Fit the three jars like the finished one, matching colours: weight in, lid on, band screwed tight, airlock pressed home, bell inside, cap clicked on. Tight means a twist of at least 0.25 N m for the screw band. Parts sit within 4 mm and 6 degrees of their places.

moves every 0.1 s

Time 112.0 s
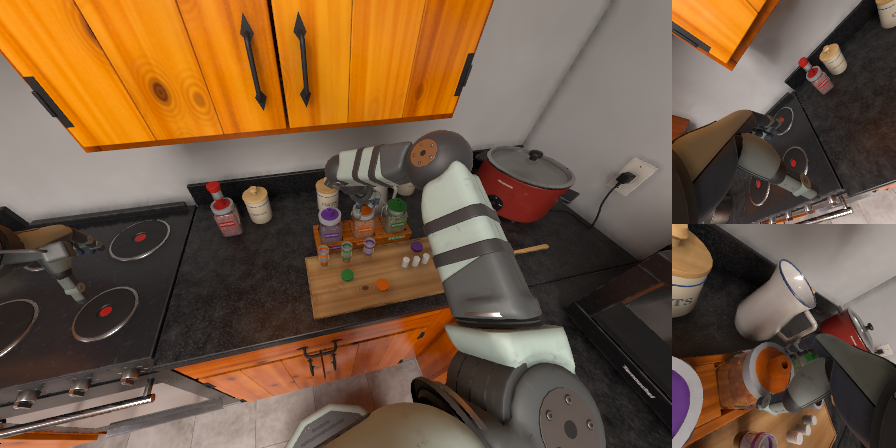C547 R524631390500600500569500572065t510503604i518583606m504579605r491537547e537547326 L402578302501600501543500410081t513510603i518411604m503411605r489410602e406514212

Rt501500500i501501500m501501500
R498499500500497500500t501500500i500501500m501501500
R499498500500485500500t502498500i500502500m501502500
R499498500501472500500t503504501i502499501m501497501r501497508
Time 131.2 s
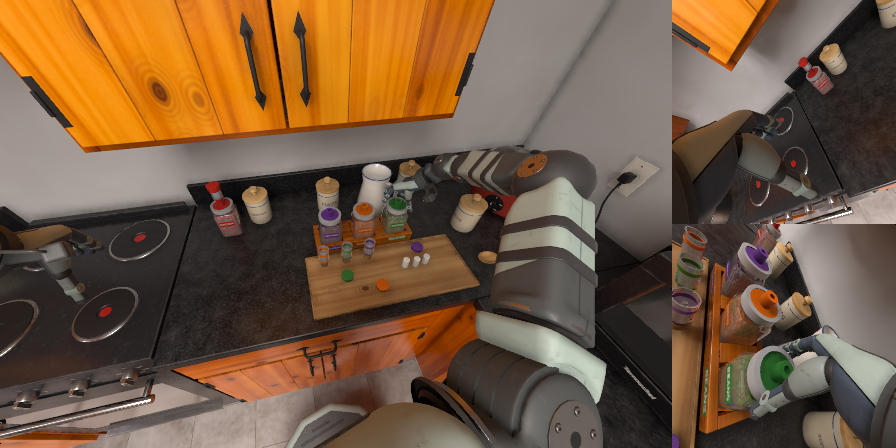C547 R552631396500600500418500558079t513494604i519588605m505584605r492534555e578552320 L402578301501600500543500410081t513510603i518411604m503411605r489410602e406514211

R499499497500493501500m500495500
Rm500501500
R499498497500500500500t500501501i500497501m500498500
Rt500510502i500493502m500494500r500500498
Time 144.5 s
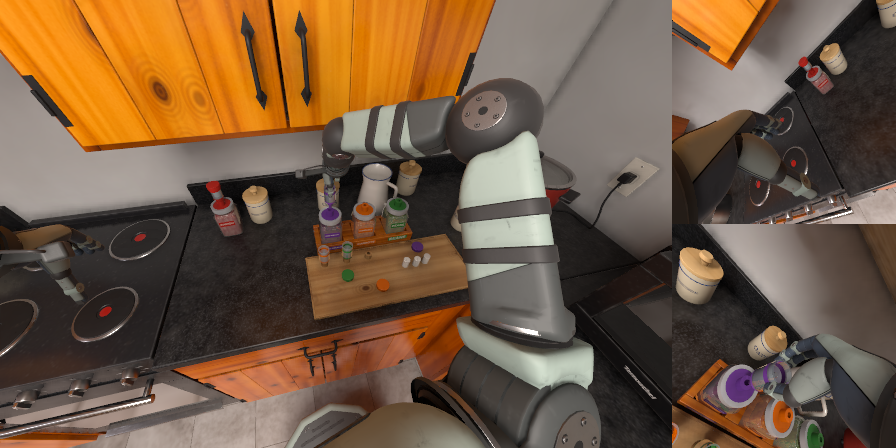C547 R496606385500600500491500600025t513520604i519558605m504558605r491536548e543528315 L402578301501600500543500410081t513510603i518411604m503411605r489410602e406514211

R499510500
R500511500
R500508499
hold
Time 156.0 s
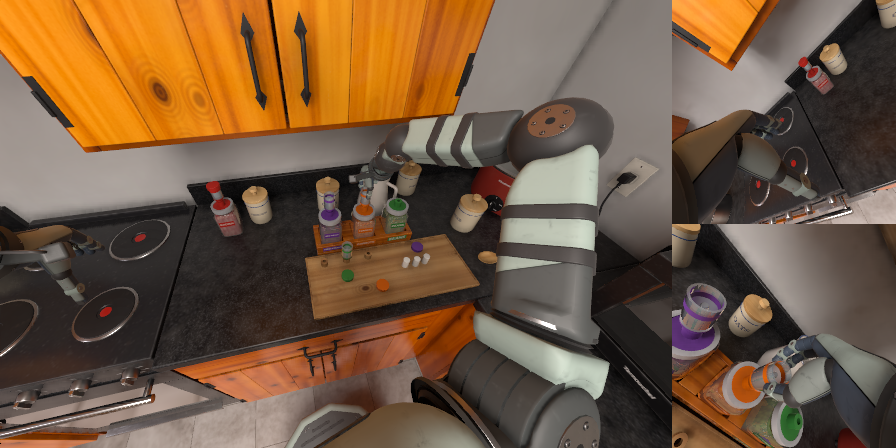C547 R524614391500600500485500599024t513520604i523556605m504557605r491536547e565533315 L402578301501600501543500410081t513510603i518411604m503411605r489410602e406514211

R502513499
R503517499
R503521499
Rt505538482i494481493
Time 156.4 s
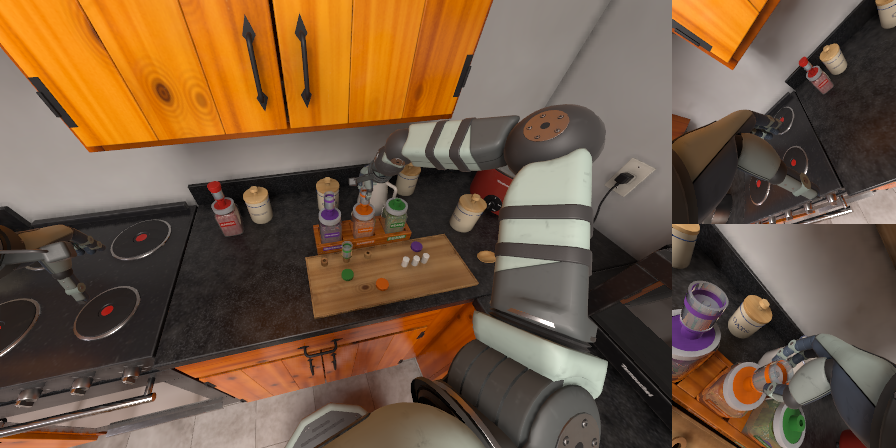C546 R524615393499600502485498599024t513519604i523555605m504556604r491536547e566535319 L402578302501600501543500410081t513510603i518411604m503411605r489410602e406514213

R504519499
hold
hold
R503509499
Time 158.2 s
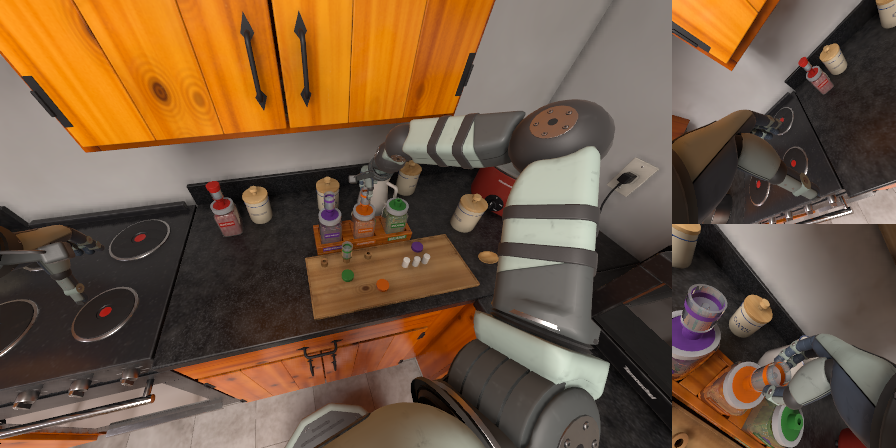C547 R524613391500600500485500599029t511517604i520559606m503559605r491536547e566533315 L402578301501600501543500410081t513510603i518411604m503411605r489410602e406514211

Rt500494500i499506500m500507500r500499502
Rt501495500i500507499m501506500r500498505
Rt501498500i500504499m502503500r500498506
R500498499r500498505
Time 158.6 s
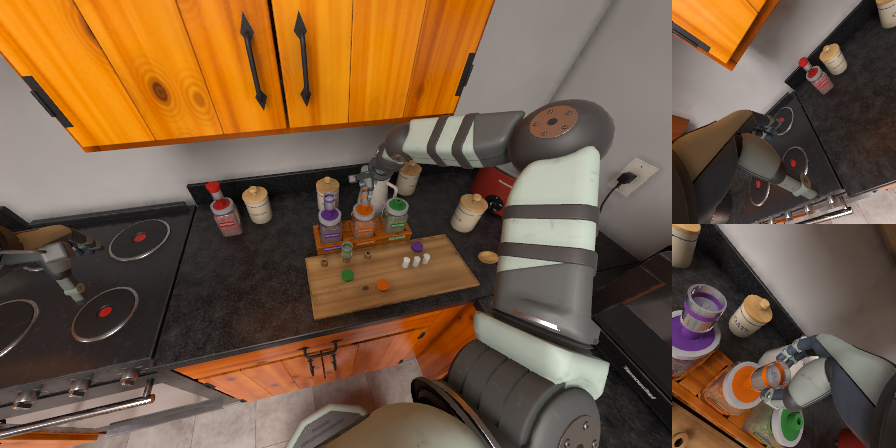C547 R524613391500600500485500599040t512512604i520565605m504565605r492534551e566533315 L402578301501600501543500410081t513510603i518411604m503411605r489410602e406514211

R500492499500499500500t501497501i500503500m501503500r500499504
R500484498500498500500r500500503
R498473493500497500500
R494466486500496500500
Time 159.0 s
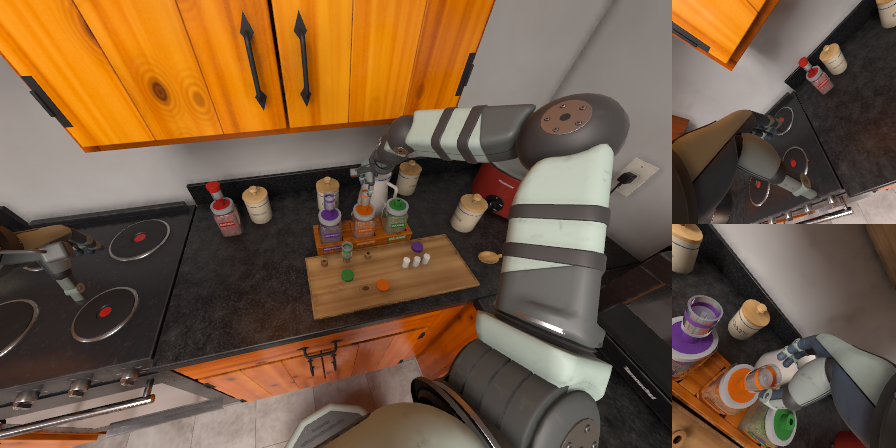C547 R523606390500600500482500598046t513510605i520568605m505568605r492534555e566530313 L402578301501600500543500410081t513510603i518411604m503411605r489410602e406514211

R487477473500495500500i500501500m500501500
R482494462500495500500
R480507459500495500500
R481516460500496500500
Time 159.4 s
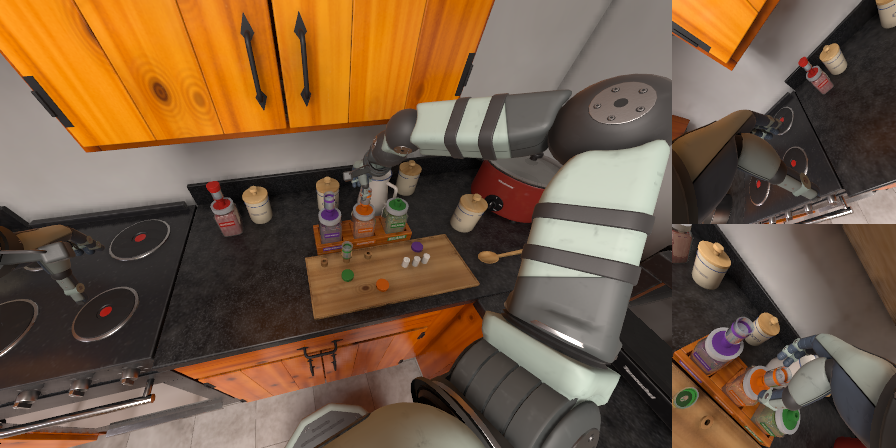C547 R516602376500600500475500597047t513509605i520569605m505569605r492534555e569525308 L402578301501600501543500410081t513510603i518411604m503411605r489410602e406514211

R483526465500496500500
R486534472500497500500e493509511
R491542482e491515518
R495546490e489519521
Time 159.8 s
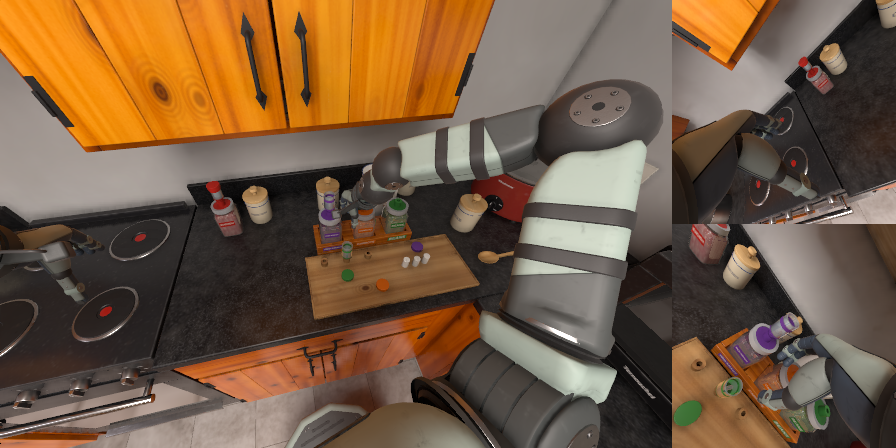C547 R510617364500600500471500596047t513509605i520569605m505569605r492534555e566528312 L402578301501600501543500410081t513510603i518411604m503411605r489410602e406514211

R498545496
R500542498
R501532499
R501520499
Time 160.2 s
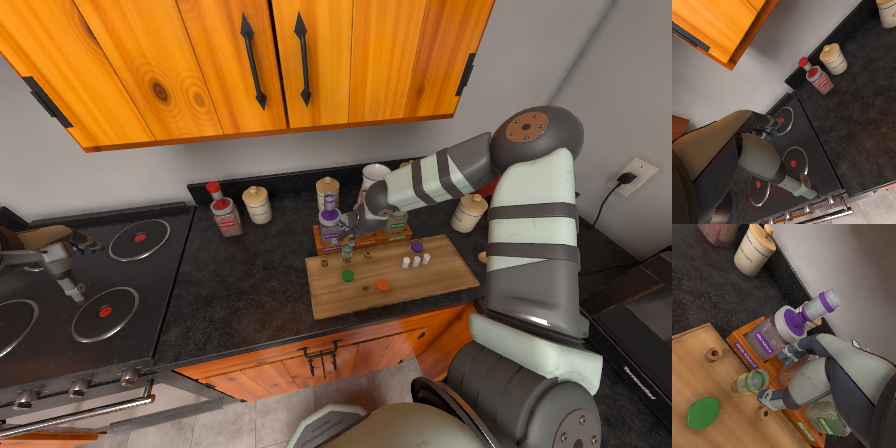C547 R509635363500600500471500596047t513509605i520569605m505569605r492534555e562537319 L402578301501600500543500410081t513510603i518411604m503411605r489410602e406514211

R501508499
R501501499
hold
hold
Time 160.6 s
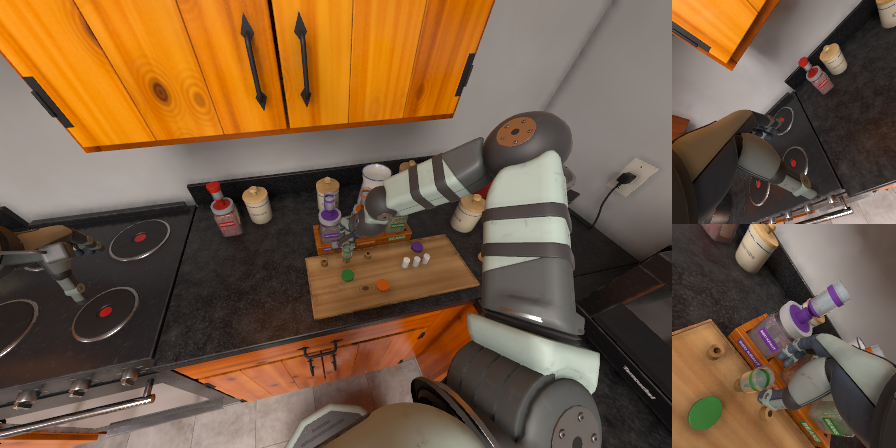C547 R509637363500600500471500596047t513509605i520569605m505569605r492534555e561538320 L402578301501600501543500410081t513510603i518411604m503411605r489410602e406514211

R500509499t500502500i500498500m500498500
R500518500t500505500i500495500m500495500
R500519500
R500515500t500504500i500495500m500495500
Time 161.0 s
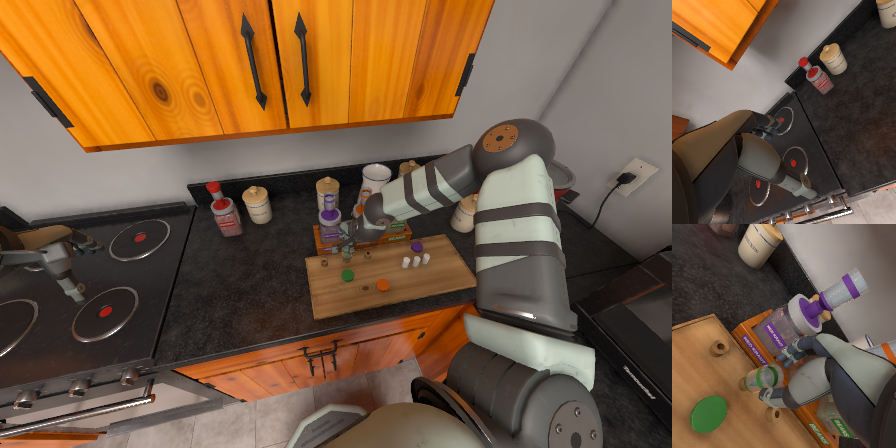C547 R509644363500600500471500596040t513513605i520565605m505565605r492534555e559542322 L402578301501600500543500410081t513510603i518411604m503411605r489410602e406514211

R501509499t500504500i500495500m500495500
R501504499t500505500i500495500m500495500
Ri500496500m500495500
Rt500505500i500496500m500495500
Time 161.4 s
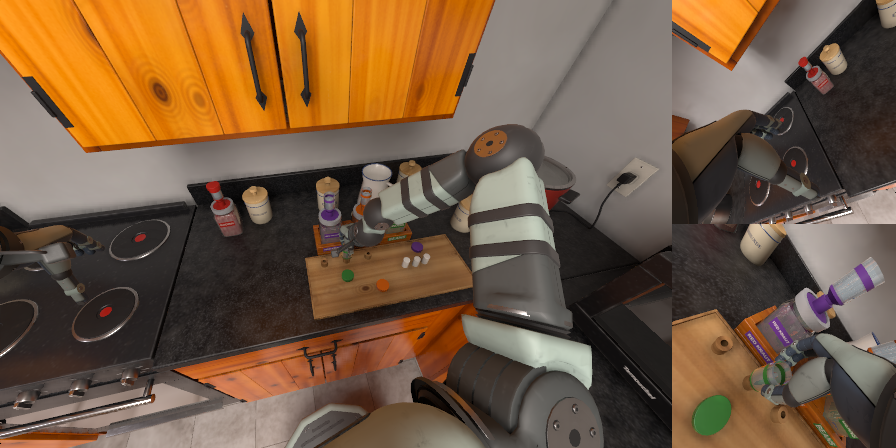C547 R509646363500600500471500596030t513517605i520560605m505560605r492534555e559544323 L402578301501600501543500410081t513510603i518411604m503411605r489410602e406514211

Rt500500499i501500500m500497500
Rt501516496i499494498m500494497r500500499
Rt503531489i498486496m500487494r500500497
R500492499t504541481i498480493m499482491
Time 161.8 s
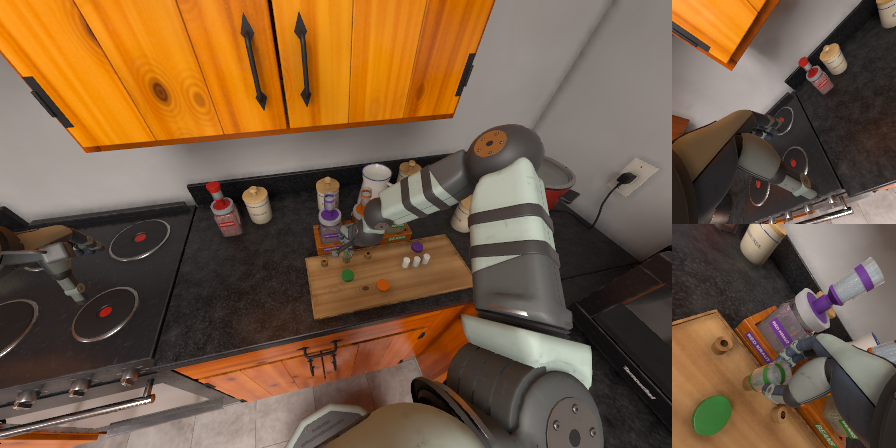C547 R509646363500600500471500596027t513519604i520559605m505558605r492534554e559544323 L402578301501600500543500410081t513510603i518411604m503411605r489410602e406514211

R502483499
R507472500i498479493m499481492r500500498
R515464502500501500500m501481491r500500498
R526465506500503500500t504535484i496481493m501482492r500500498e529486482
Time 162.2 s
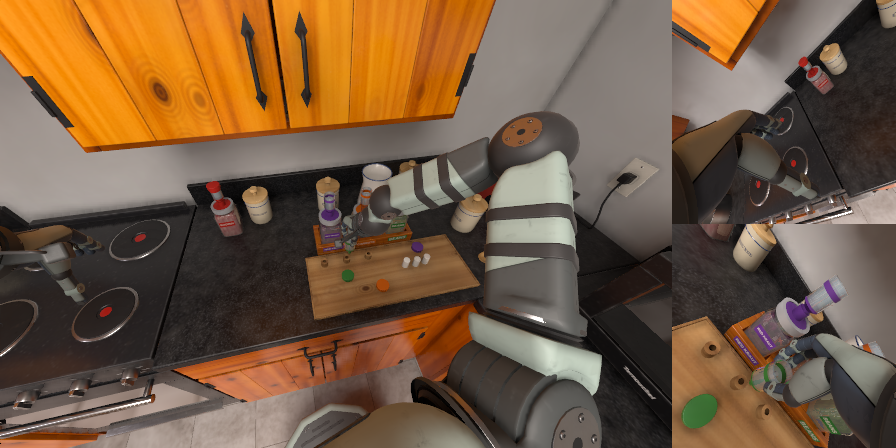C547 R512635364500600500471500596025t513521604i521559605m503558605r492534551e565537318 L402578301501600500543500410081t513510603i518411604m503411605r489410602e406514211

R535469510500505500500t502528489i497484495m501485494r500500498e534492481
R539471511500506500500t503527490i497485496m500486495r500500498
R539471511500506500500r500501498
R538471511500505500500r500501498
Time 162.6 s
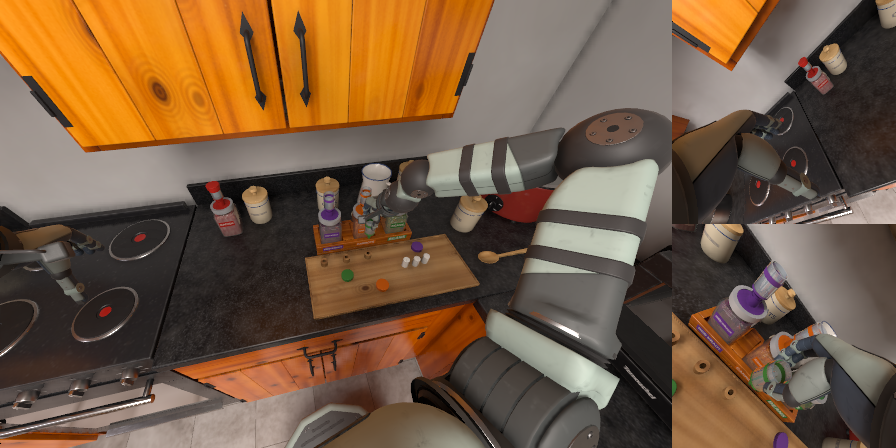C547 R528622369499600500479500598026t513520604i521559605m505558605r492534549e579534309 L402578301501600500543500410081t513510603i518411604m503411605r489410602e406514211

R538471511500505499500
R538471512500506499500t503529489i497484495m499485494r500501499
R537472514500506500500t503531487i497482494m499484493r500501499
R533476521500505500500t503533486i497481494m499483493
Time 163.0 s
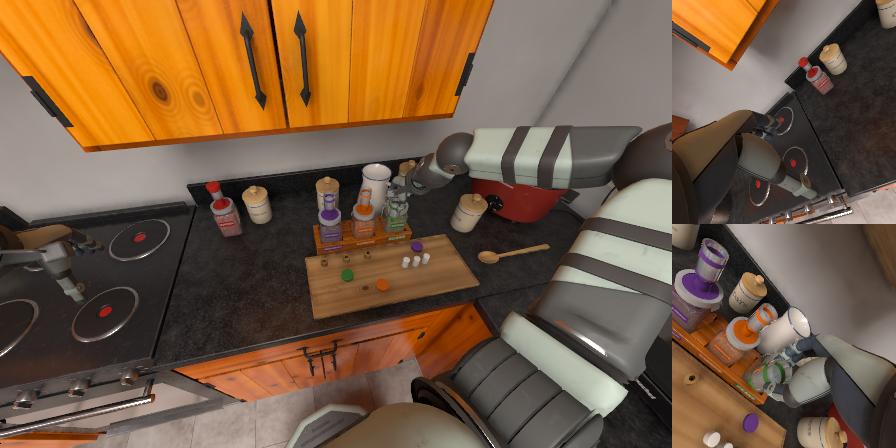C547 R543611374500600500487500599026t513520604i520559605m506558605r492535548e588532300 L402578301501600500543500410081t513510603i518411604m503411605r489410602e406514211

R527481529t504535484i498480493m499482492
R515490537500502499500t504536484m499481492
R505499540t504536483i497479493
R498503531t504538482i496479492m499480491
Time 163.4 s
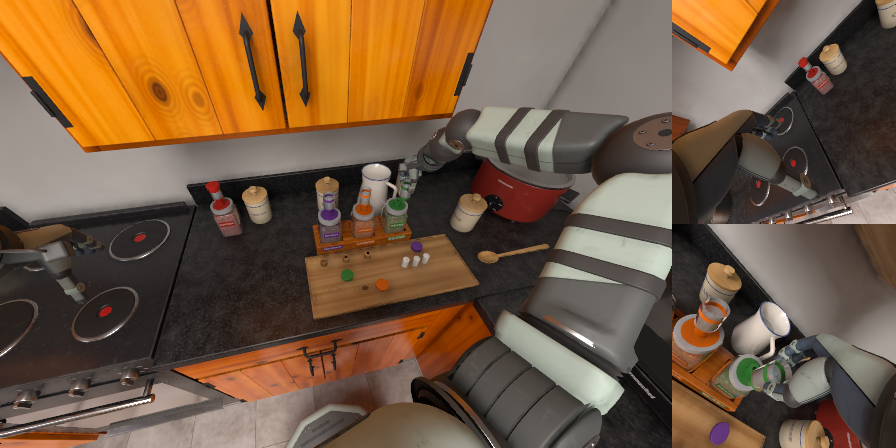C547 R553605391500600499491501600025t513520604i521559605m505558605r492536547e582533306 L402578302501600501543500410081t513510603i518411604m503411605r489410602e405514211

R496503519
R498501507
hold
hold
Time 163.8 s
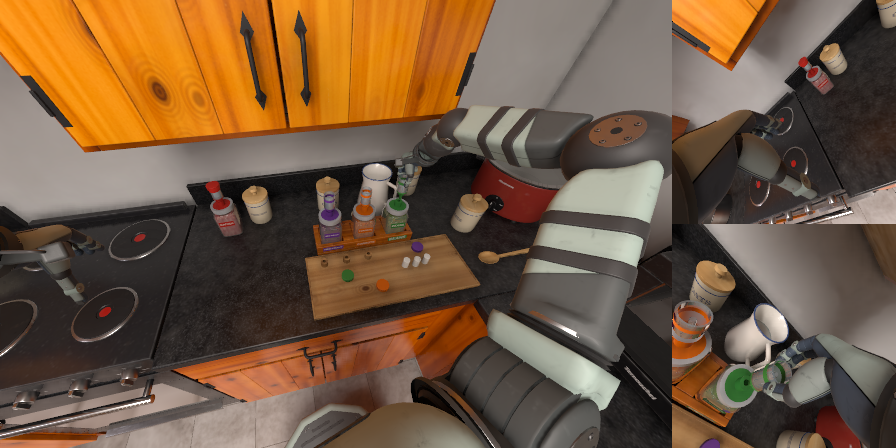C547 R552606396501600500491500600025t513520604i519559605m504557605r492536547e579534309 L402578301501600500543500410081t513510603i518411604m503411605r489410602e406514210

hold
R498505500
R497510501
R498511500
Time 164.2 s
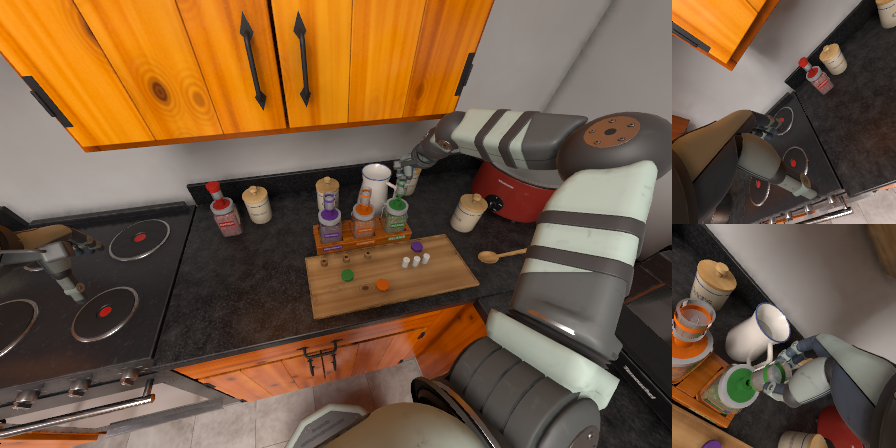C547 R552608396500600500491500600025t513520604i519559605m504557605r492536547e579535310 L402578301501600501543500410081t513510603i518411604m503411605r489410602e406514211

R500509499
R500505498
hold
hold
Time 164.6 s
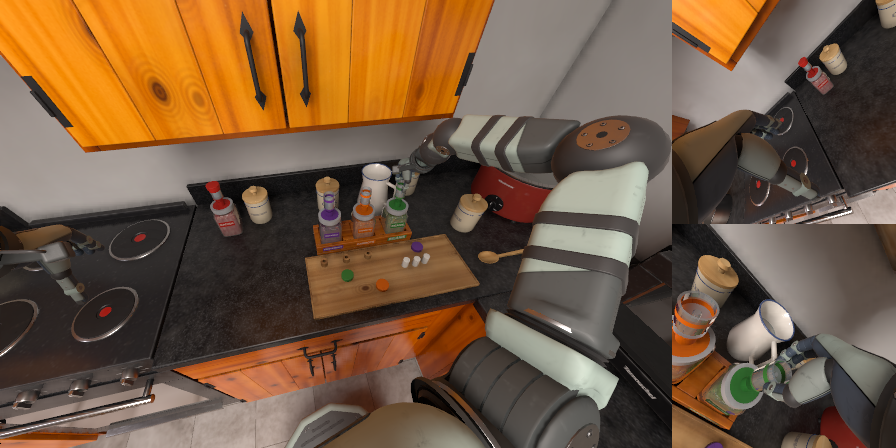C547 R552611396500600500491500600025t513520604i519559605m504557605r492536547e579536311 L402578301501600501543500410081t513510603i518411604m503411605r489410602e406514211

hold
R500504499e503506502
R501508498e503508504
R502512498e501507504
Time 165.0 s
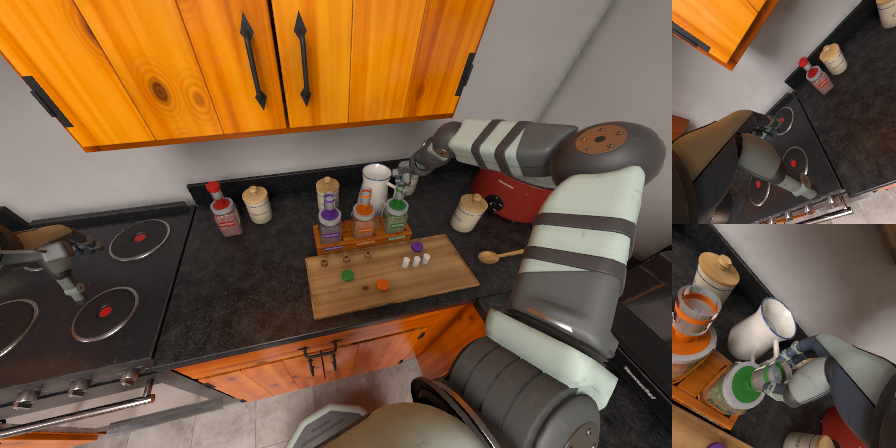C547 R552613397500600500491500600025t513520604i519558605m504557605r492536547e580538312 L402578301501600501543500410081t513510603i518411604m503411605r489410602e406514211

R502513499e500507504
R502518499e500508505
R503521499499500500500t504539481i499480494m501482492e500508505
R504521499
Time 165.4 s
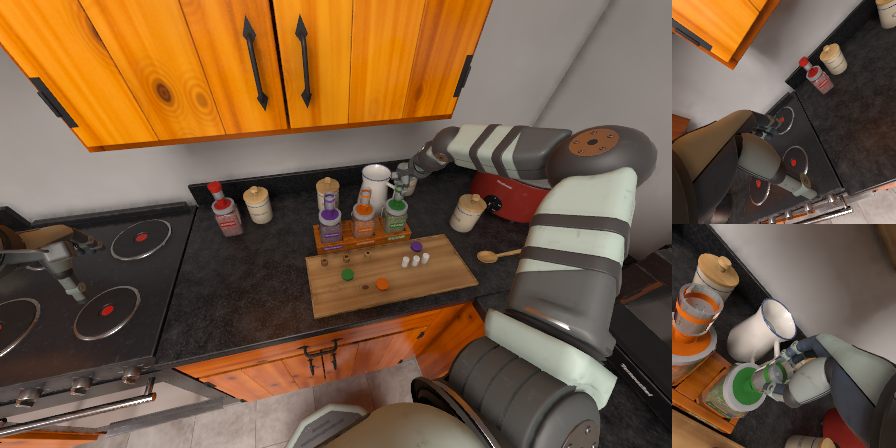C546 R552615399500600503491497600025t513519604i520558605m505556604r492536547e580539315 L402578302501600501543500410081t513510603i518411604m503411605r489410602e406514214

hold
hold
R502519498
R502518498
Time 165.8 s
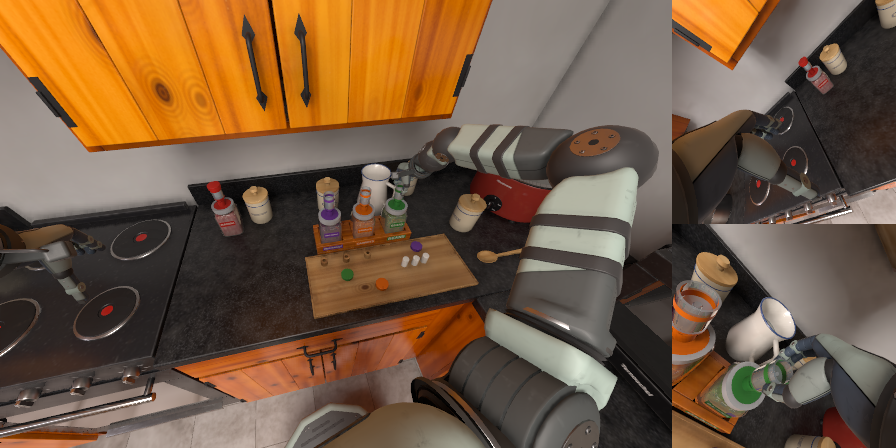C546 R552615399500600503491497600025t513519604i521557605m506556604r492536547e580540314 L402578302501600501543500410081t513510603i518411604m503411605r489410602e406514214

R501510498
R499501498
R498498498
R498496498
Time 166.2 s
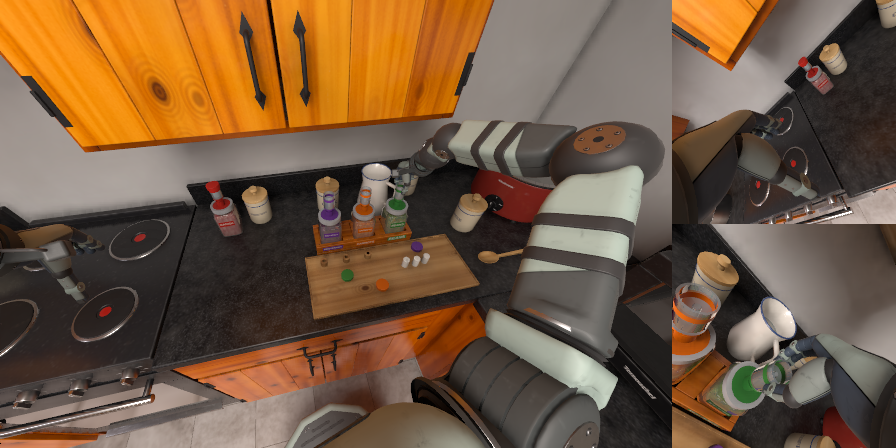C547 R552614397500600501491499600025t513519604i521557605m507557605r492536547e579538312 L402578302501600500543500410081t513510603i518411604m503411605r489410602e405514211

R499495497
hold
hold
hold
Rt504532488i497486496m498486494
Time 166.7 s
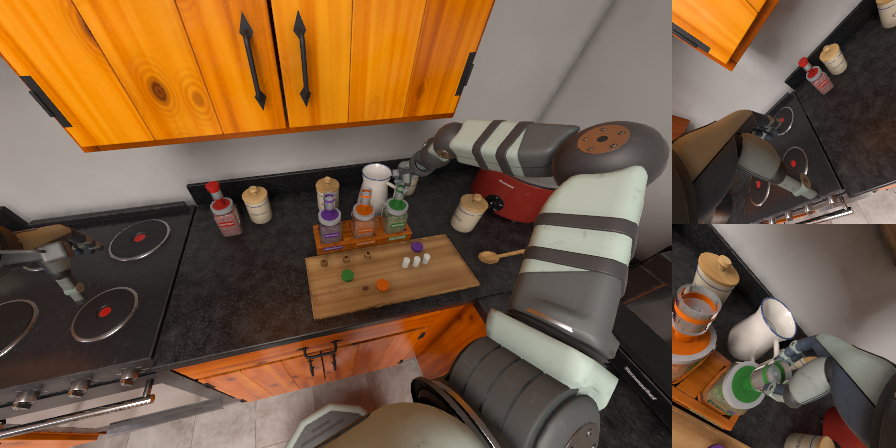C547 R552614396500600501491499600025t512519604i521557605m507557605r492536547e580538311 L402578301501600500543500410081t513510603i518411604m503411605r489410602e406514210

Rt501511498i499495499m499495499
Rt500499500i500501500m501500500
R499497498m501501500
Ri500501500m501501500
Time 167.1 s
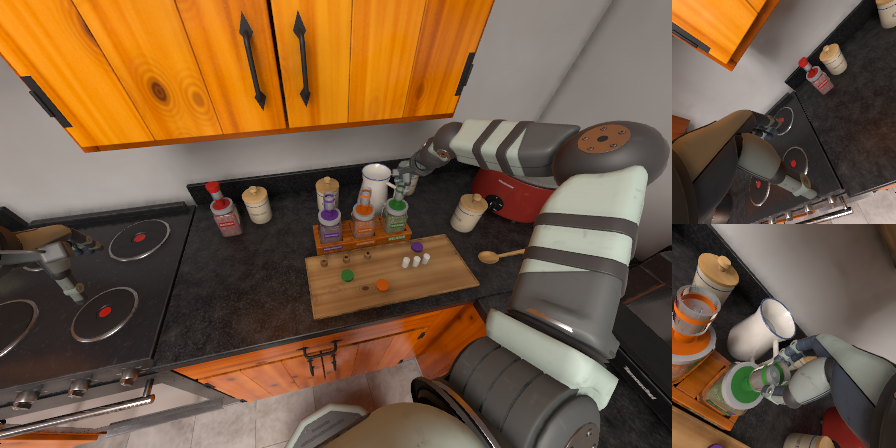C547 R552613396500600501491499600030t512516605i521559605m507559605r492536547e580538311 L402578301501600500543500410081t513510603i518411604m503411605r489410602e406514210

Rt500500499i500501500m500501500
Rt500498500i500503500m500503500
Rt500494500i500506500m499507500r500499502
Ri499505500m499507500r500498505
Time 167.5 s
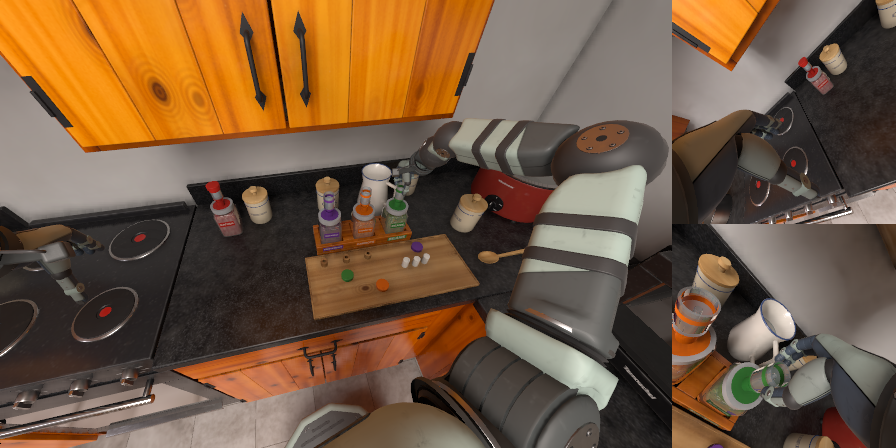C547 R552613396500600501491499600037t512513604i521563605m507563605r492535548e580537311 L402578301501600500543500410081t513510603i518411604m503411605r489410602e406514211

Rt500498500i499503500m499504500r500498506
R500498498m499501500r500499505
R500491498t500498500i500504500m499503500r500500504
R500482497i500504500
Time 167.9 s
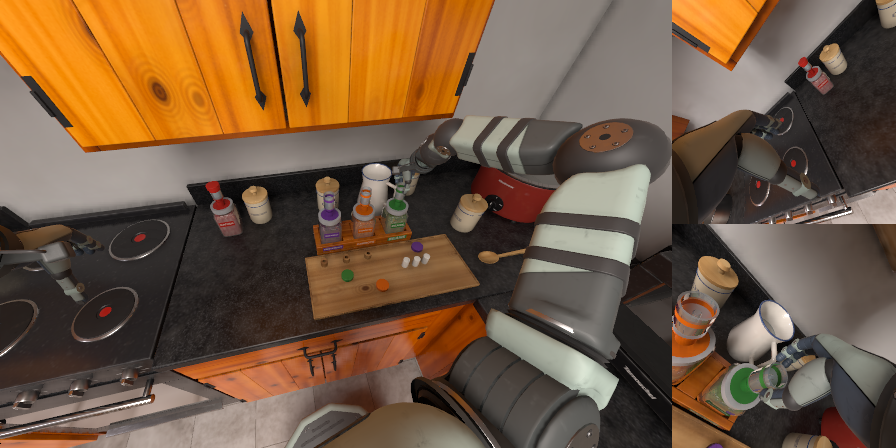C547 R552610396500600500491500600043t512511604i520566605m506567605r492534554e580537311 L402578301501600500543500410081t513510603i518411604m503411605r489410602e406514211

R503470493
R507463487t500503500i500497500m500497500r500500501
R516478475t500506500i500495500m500495500
R522498466m500495500
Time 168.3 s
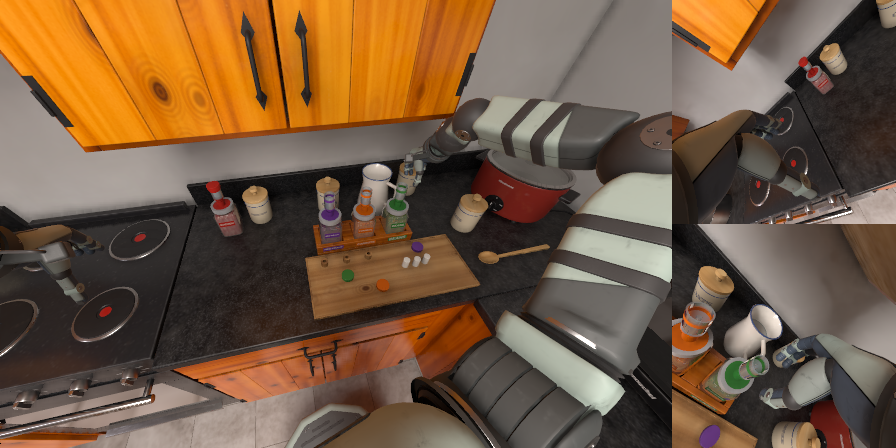C547 R557600389500600501491499600039t512513605i520565605m505565605r492534555e585532303 L402578301501600500543500410081t513510603i518411604m503411605r489410602e406514211

R520509470t501504500
R514512478t502517497i499492499m500492498r500500498e521512489
R510512483t500501500i500498500m500499500r500499500e529534496
R509511484r500500501e535557500
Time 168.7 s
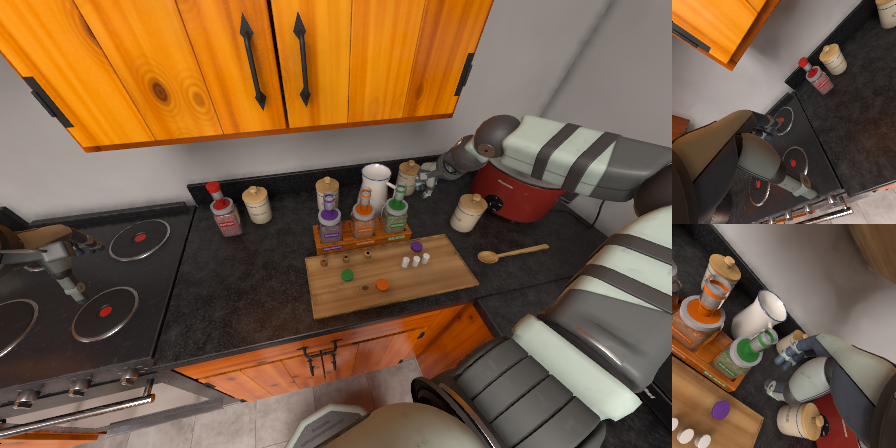C547 R562605380500600501491499600025t513522604i520560605m505560605r492534555e597540297 L402578302501600500543500410081t513510603i518411604m503411605r489410602e406514211

R513514480r500500501
R519520473m500501500
R521526469i500501500
R519534470e510570484
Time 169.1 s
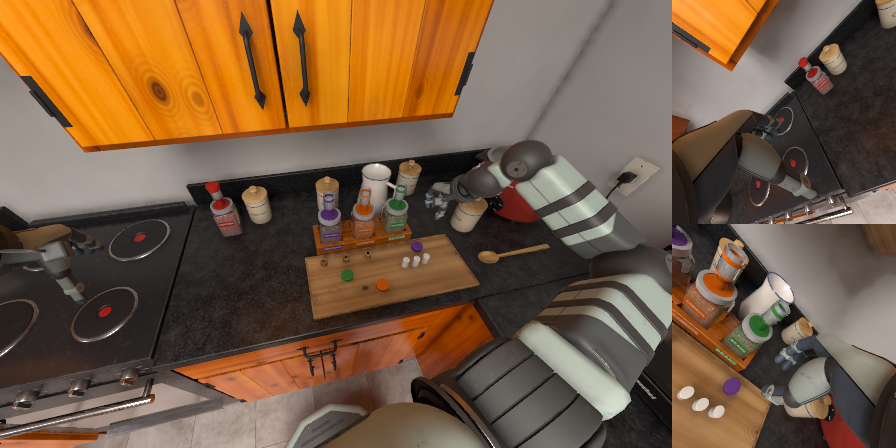C547 R569615369499600501491499600033t512517605i520562605m505562605r492534556e609574294 L402578301501600500543500410081t513510603i518411604m503411605r489410602e405514211

R515541475e506552479
R510546482e506532476
R505548489e507518476
R502548495e506508481
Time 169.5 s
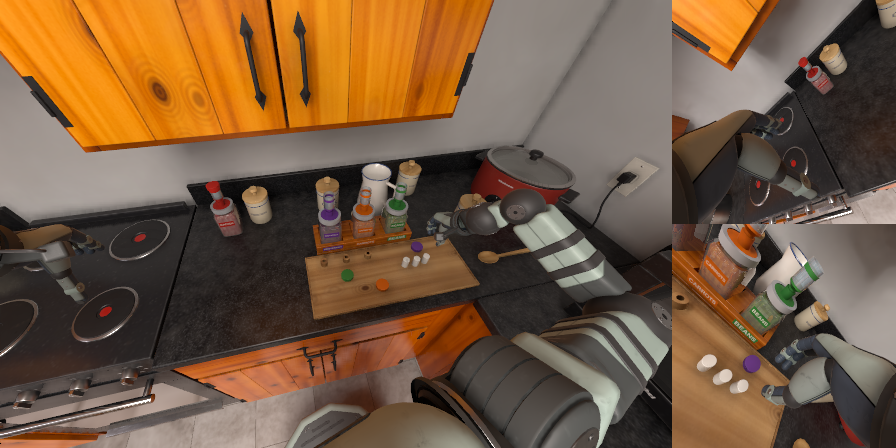C547 R574633362500600500491500600033t512517605i520562605m505562605r492534556e612591284 L402578302501600500543500410081t513510603i518411604m503411605r489410602e405514211

R501544498e503506488
R500533499
R499519499
R499508498
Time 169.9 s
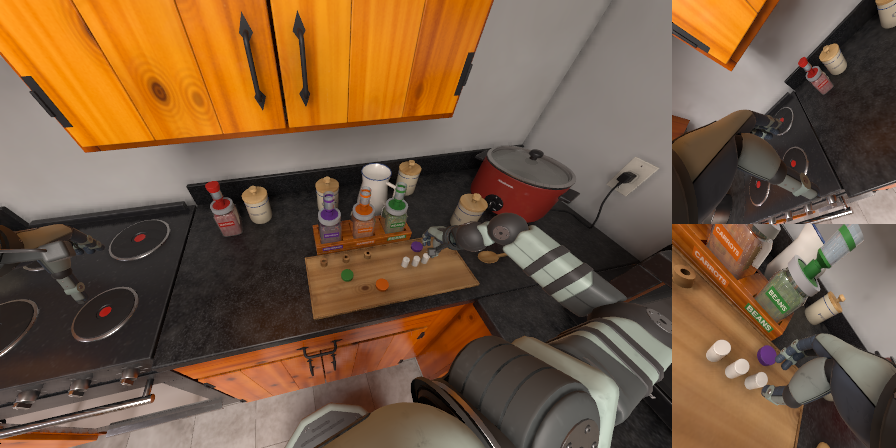C547 R574649362500600500491500600033t512516605i520562605m505562605r492534556e612594280 L402578302501600500543500410081t513510603i518411604m503411605r489410602e405514211

hold
hold
hold
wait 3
R499498500
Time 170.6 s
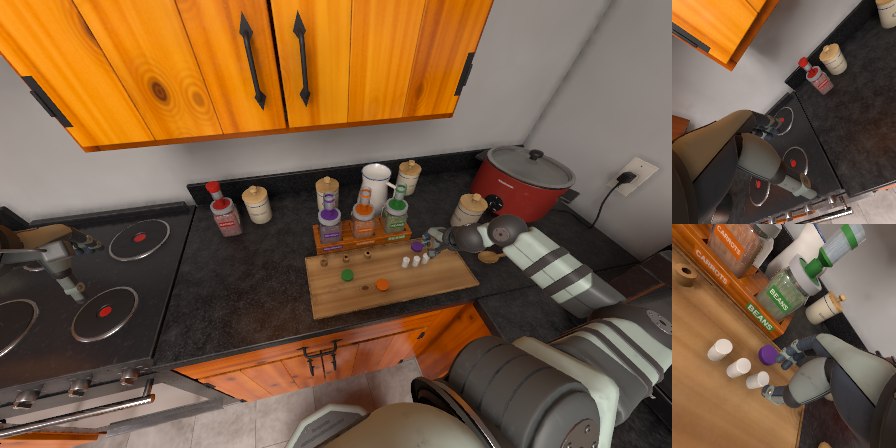C547 R574649362500600500491500600033t512516605i520562605m505562605r492534556e613594280 L402578302501600500543500410081t513510603i518411604m503411605r489410602e405514211

hold
hold
R500508498t500501500i500499500
R499515497t500505500i500495500m500496500
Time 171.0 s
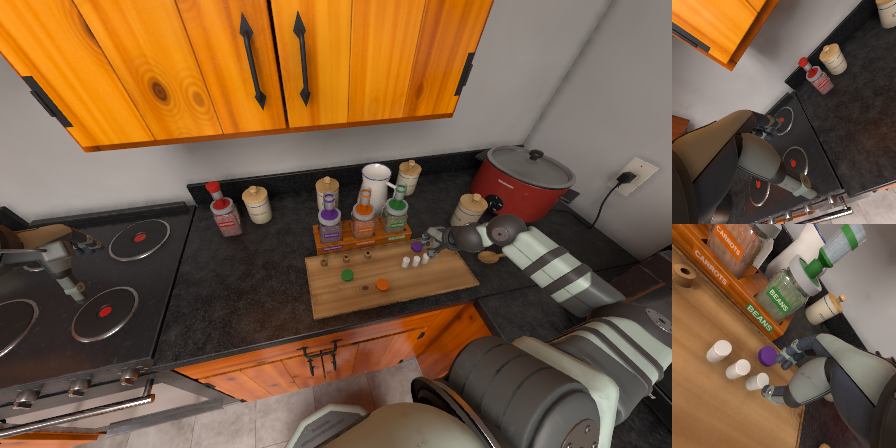C547 R574650362500600500491500600033t512517605i520562605m505562605r492534556e613594280 L402578302501600500543500410081t513510603i518411604m503411605r489410602e406514211

R499516497t500506500m500495500
R500513498i500495500
R500508499t500505500i500494500m500495500
R499503499t500504500i500495500m500495500
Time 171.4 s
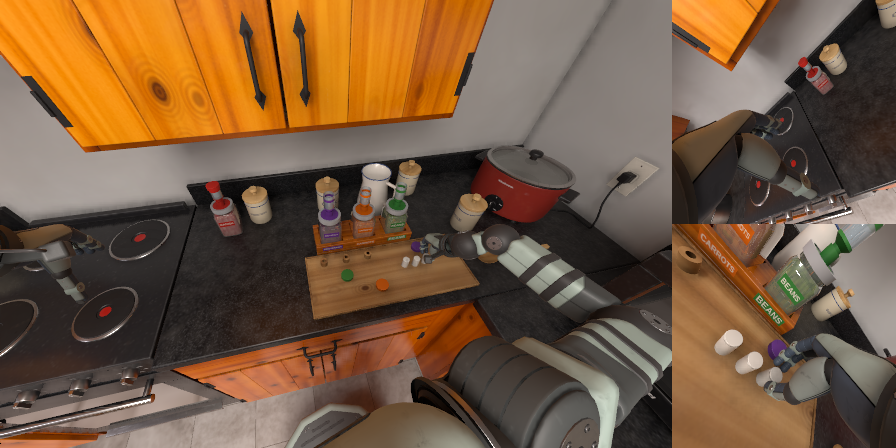C547 R574656362500600500491500600021t512522605i520556605m505557605r492534556e612595280 L402578302501600500543500410081t513510603i518411604m503411605r489410602e405514211

R499500499t500504500i500494500m500495500
Rt500504500i500494500m500495500
Rt500500499i500494500m500499500
Rt500504499i499498499m500499499
